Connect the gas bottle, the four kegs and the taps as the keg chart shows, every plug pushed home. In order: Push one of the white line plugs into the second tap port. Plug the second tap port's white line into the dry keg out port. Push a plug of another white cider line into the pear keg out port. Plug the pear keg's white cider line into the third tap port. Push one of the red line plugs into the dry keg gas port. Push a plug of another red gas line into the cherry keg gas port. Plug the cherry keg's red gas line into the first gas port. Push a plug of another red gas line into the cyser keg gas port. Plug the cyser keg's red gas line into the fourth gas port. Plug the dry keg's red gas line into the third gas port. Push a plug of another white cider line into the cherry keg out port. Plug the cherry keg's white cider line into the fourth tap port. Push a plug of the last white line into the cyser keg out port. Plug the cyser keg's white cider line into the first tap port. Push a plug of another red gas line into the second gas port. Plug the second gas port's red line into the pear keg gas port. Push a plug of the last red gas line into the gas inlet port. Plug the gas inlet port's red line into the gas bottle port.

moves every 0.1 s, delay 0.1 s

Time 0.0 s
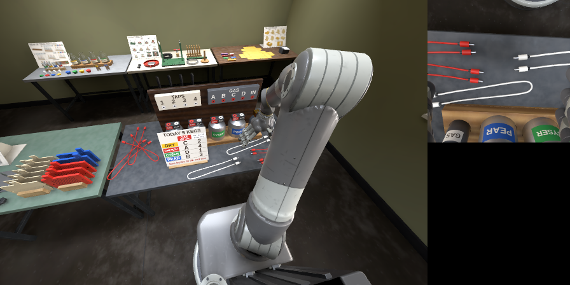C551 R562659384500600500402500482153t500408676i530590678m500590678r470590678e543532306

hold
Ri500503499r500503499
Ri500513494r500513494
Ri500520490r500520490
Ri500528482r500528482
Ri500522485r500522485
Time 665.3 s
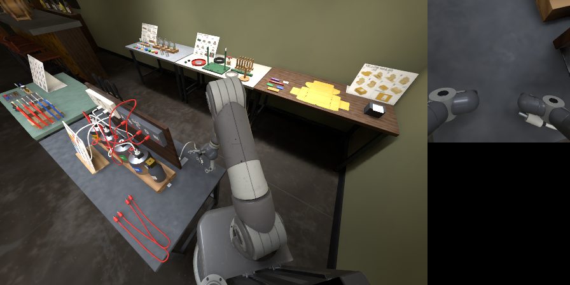C551 R480706367458587472440496580043t500466658i530625656m500532660r470625657e507560338

hold
hold
hold
hold
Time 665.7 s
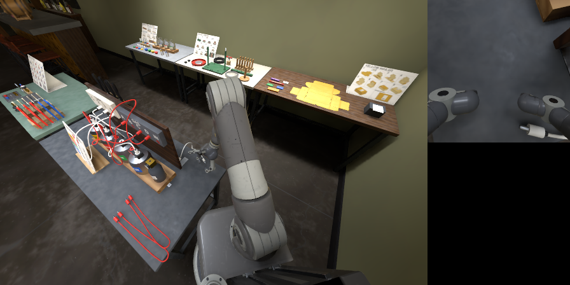C551 R480706367458586472440496580043t500466658i530625656m500532660r470625657e507560338

hold
hold
hold
hold
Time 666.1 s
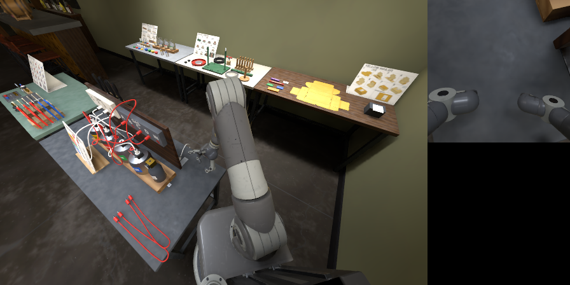C551 R480706367458586472440496580043t500466658i530625656m500532660r470625657e507560338

hold
hold
hold
hold
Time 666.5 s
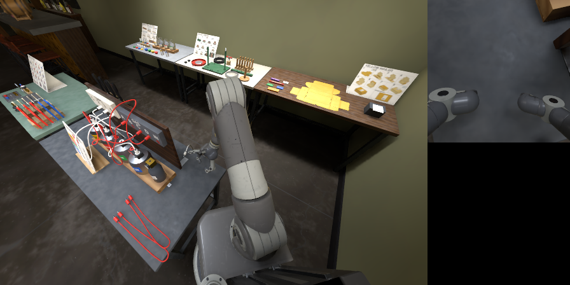C551 R480706367458586472440496580043t500466658i530625656m500532660r470625657e507560338

hold
hold
hold
hold
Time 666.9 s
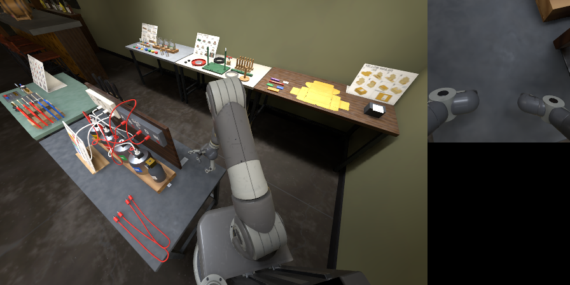C551 R480706367458586472440496580043t500466658i530625656m500532660r470625657e507560338

hold
hold
hold
hold
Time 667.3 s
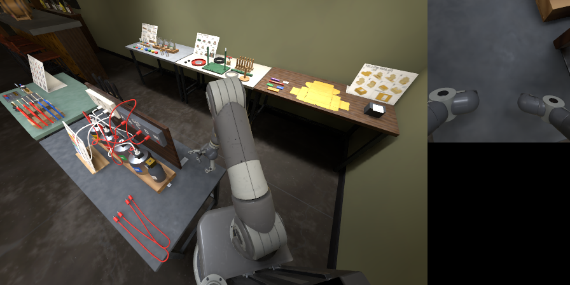C551 R480706367458586472440496580043t500466658i530625656m500532660r470625657e507560338

hold
hold
hold
B500500499
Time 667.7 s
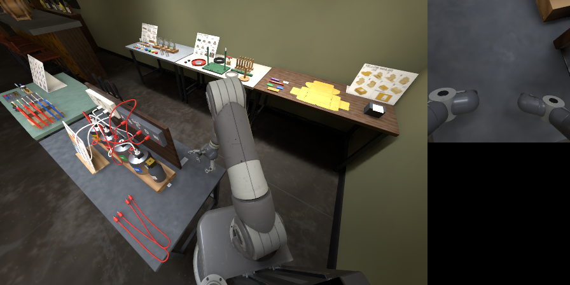C551 R480706367458586472440496580043t500466658i530625656m500532660r470625657e507560338

B500500494
B500500485
B500500475
B500500466
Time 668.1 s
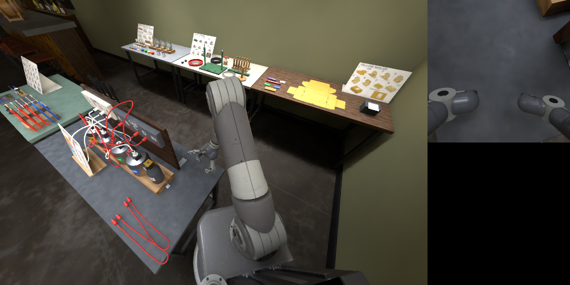C551 R480706367458587472440496580043t500466658i530625656m500532660r470625657e507560338

B500500458
R501500500 B500500450
B500500442
B500500436
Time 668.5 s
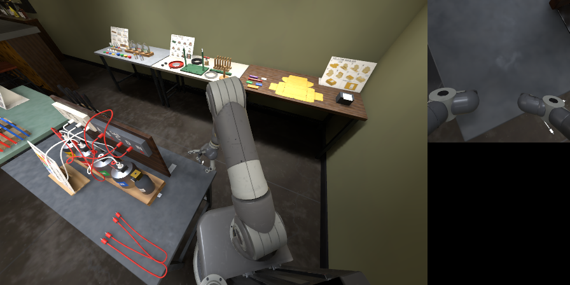C551 R480706367458587472440496580043t500466658i530625656m500532660r470625657e507560338

B500500431
B500500427
R501499500 B500500424
B500500422
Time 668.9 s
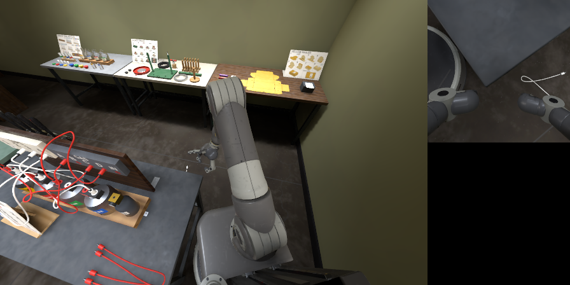C551 R480706367458587472440496580043t500466658i530625656m500532660r470625657e507560338

B500500420
R500500500 B500500420
B500500422
B500500424
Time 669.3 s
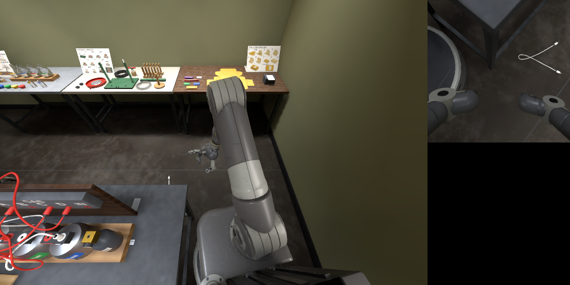C551 R481706367458586472440496580043t500466658i530625656m500532660r470625657e505560337

B500500427
B500500432
B500500438
B500500444
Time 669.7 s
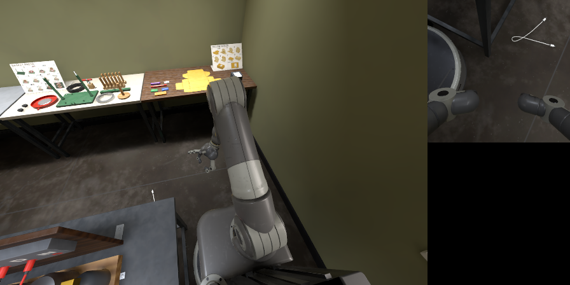C551 R481706367458586472440496580043t500466658i530625656m500532660r470625657e507560338

B500500451
R499500500 B500500458
B500500467
R499500499 B500500477
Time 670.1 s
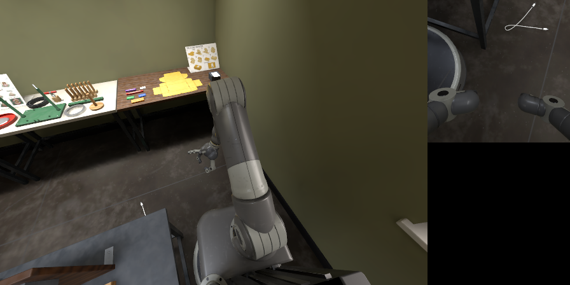C551 R480706368458586472440496580043t500466658i530625656m500532660r470625657e506560338

B500500486
R499500499 B501500495
R499500500 B505500500
B512500501
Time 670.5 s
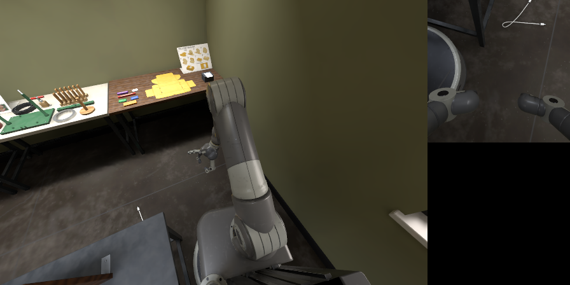C551 R480706367458586472440496580043t500466658i530625656m500532660r470625657e507560338

B519500500
B527500500
B535500500
B542500500
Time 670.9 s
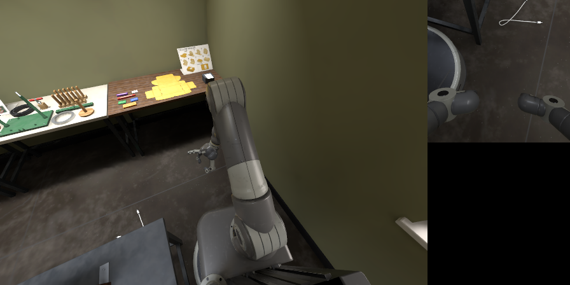C551 R480705368458587473440496580043t500466658i530625656m500532660r470625657e507560337

B547500500
B553500500
B558500499
B562500499
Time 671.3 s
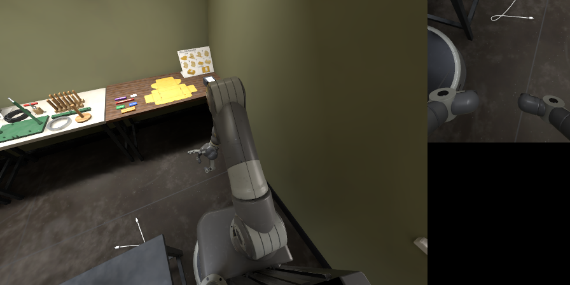C551 R480706367458587473440496580043t500466658i530625656m500532660r470625657e507560338

B566500499
B568500500
B569500500
B570500500
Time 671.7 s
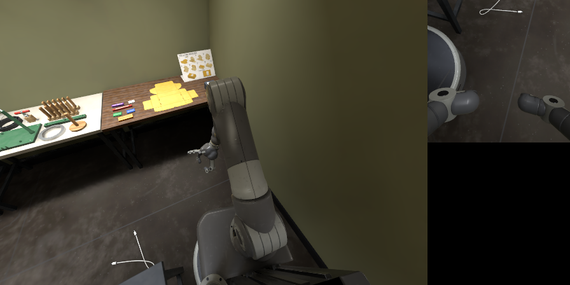C551 R480706367458587472440496580043t500466658i530625656m500532660r470625657e508560334

B570500499
B569500499
B567500499
B564500500
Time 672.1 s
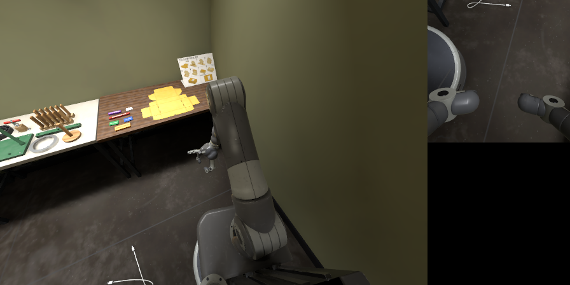C551 R480706367458586472440496580043t500466658i530625656m500532660r470625657e508560334

B560500500
B555500500
B550500499
B545500499
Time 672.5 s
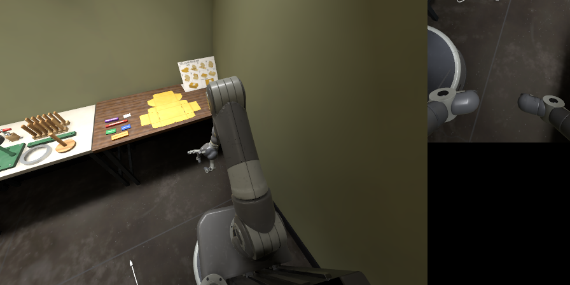C551 R480706367458586472440496580043t500466658i530625656m500532660r470625657e507560338

B538500500
B531500500
B523500500
B516500500
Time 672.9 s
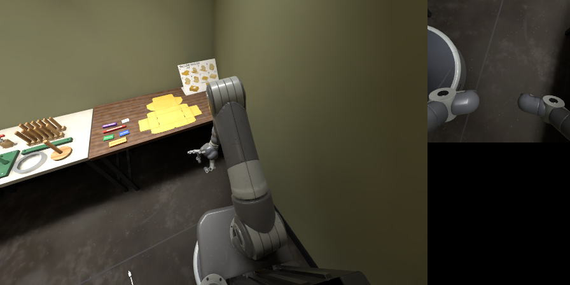C551 R480706367458586472440497580043t500466658i530625656m500532660r470625657e507560337

B508500500
B503500502
B501500506
B503500513
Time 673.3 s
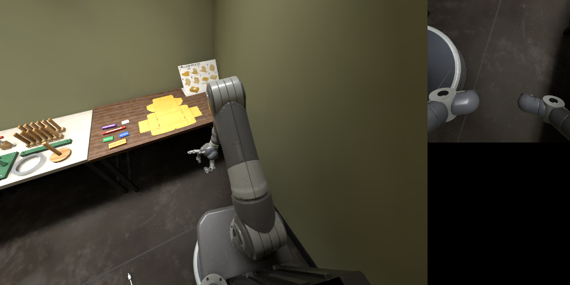C551 R480706367458586472440496580043t500466658i530625656m500532660r470625657e507560338

B505500519
B508500525
B509500531
R499500500 B511500537
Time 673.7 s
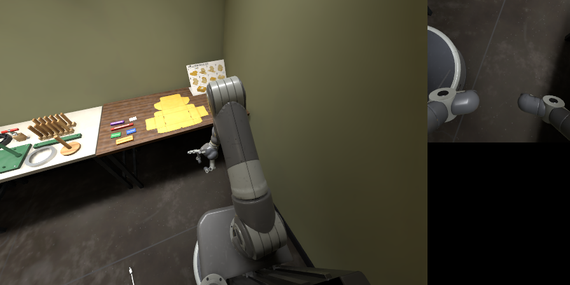C551 R480706367458586472440496580043t500466658i530625656m500532660r470625657e508560338

B512500542
B514501547
B516501552
B517501556
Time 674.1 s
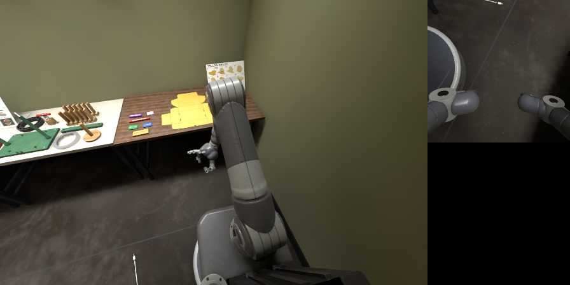C551 R480706367458586472440496580043t500466658i530625656m500532660r470625657e509560338

B518501561
R500500499 B520501565
R499500499 B521501569
B522502573
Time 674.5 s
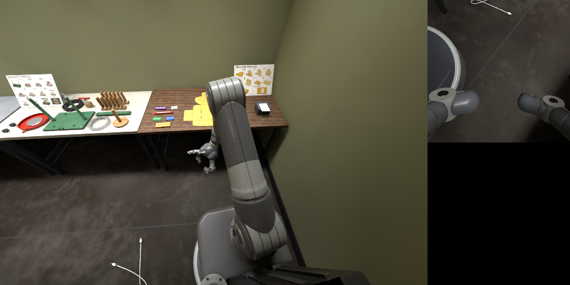C551 R480706367458586472440496580043t500466658i530625656m500532660r470625657e507560338

B523502576
B523502576
B524502578
B525502581
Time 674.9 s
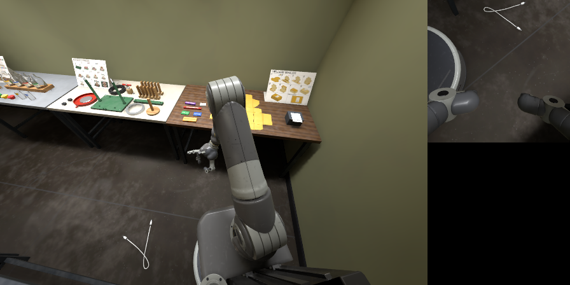C551 R479706367458586472440496580043t500466658i530625656m500532660r470625657e507560338

B525502582
B525502583
B525502583
B525502583
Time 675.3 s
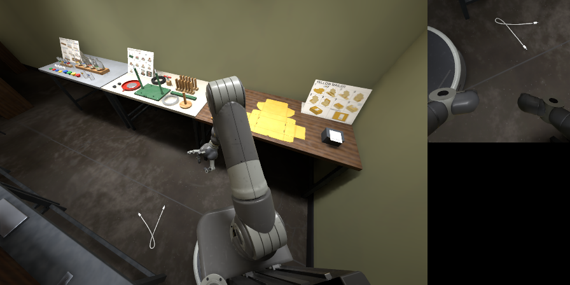C551 R480706367458586472440496580043t500466658i530625656m500532660r470625657e510560337

B525502583
B524502582
B524502580
B524502578
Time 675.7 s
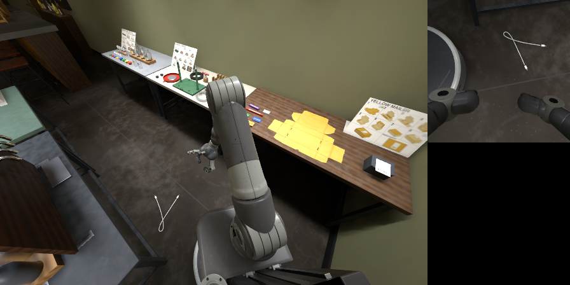C551 R480706367458586472440496580043t500466658i530625656m500532660r470625657e510560337

B523502576
B522502573
B521502570
B520502566
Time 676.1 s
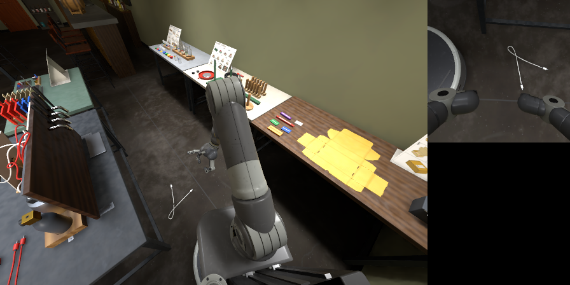C551 R480706367458587472440496580043t500466658i530625656m500532660r470625657e507560338

B519502562
B517502557
B516502552
B514502548
